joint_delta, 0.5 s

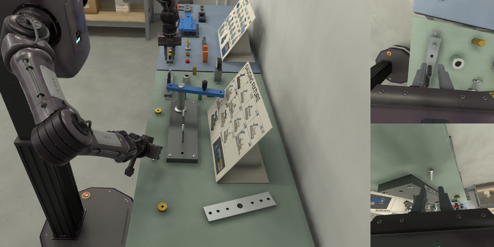R joints 63 58 -123 110 2 -5 51, 361 -92 913, 27 65 -71, -92 38 0, 24. L joints 99 81 -125 93 -64 0 17, 391 484 992, 0 -1 -100, 100 10 0, 24. Torso joints 903. Base. Camera 465 -946 1754, 1 77 -64, 100 1 3

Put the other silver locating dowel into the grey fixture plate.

R500501500502500499499500 L378447509389610535402500 B500500500
